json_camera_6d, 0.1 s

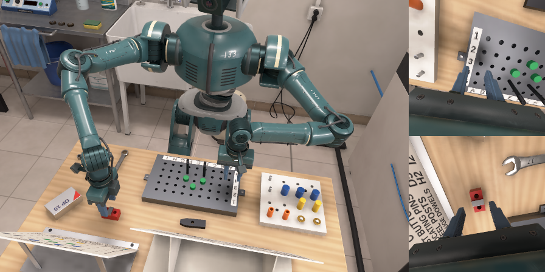R -297 213 964, -5 73 68, 16 -67 73, 49. L 94 136 1054, -5 73 68, -99 -13 7, 33. Base. Camera 874, 5 -73 -68
{"right": {"position": [-0.297, 0.213, 0.964], "rotation": [-0.985, -0.148, 0.086, 0.164, -0.667, 0.727], "gripper": 0.049}, "left": {"position": [0.094, 0.136, 1.054], "rotation": [-0.143, 0.672, -0.727, -0.989, -0.131, 0.073], "gripper": 0.033}, "base": [0.000, 0.000, 0.000]}

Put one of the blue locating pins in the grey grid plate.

{"right": {"position": [-0.297, 0.213, 0.964], "rotation": [-0.985, -0.149, 0.085, 0.164, -0.667, 0.727], "gripper": 0.049}, "left": {"position": [0.149, 0.139, 1.048], "rotation": [-0.142, 0.671, -0.727, -0.989, -0.130, 0.073], "gripper": 0.036}, "base": [0.000, 0.000, 0.000]}
